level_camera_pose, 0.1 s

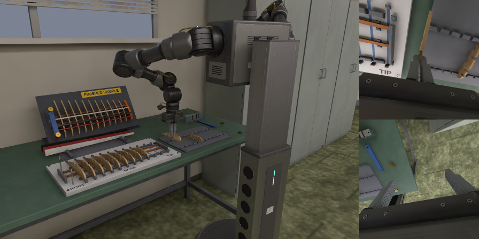R 415 244 1857, 0 100 0, 78 0 63, 110. L -36 484 1317, 0 100 0, 77 0 64, 5. Base. Camera 1383, 0 29 96, 100 0 0
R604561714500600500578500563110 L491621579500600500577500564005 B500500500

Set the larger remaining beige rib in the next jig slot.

L480621570500600500577500564000
